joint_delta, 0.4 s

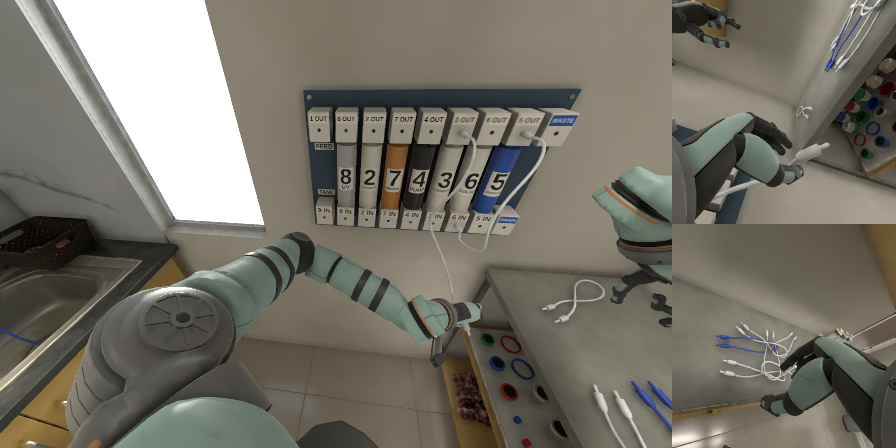R joints 115 31 -121 65 -110 117 -79, 554 -191 1165, 4 0 -100, -14 -99 0, 27, tips 13 12 104, 13 66 106, 6 37 62. L joints 57 38 -79 105 12 -63 79, 507 18 979, 54 1 -84, -65 65 -41, 25, tips 13 -20 105, 18 -58 105, 3 -59 106. Torso joints 363. Base. Head 40 36. Camera 75 57 1508, 60 52 -61, 64 -77 -2

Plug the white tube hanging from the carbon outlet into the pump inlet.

R500500500500500500500501t500500500i500500500m500500500 L494493498480484518500499t500500500i500500500m500500499 E500501
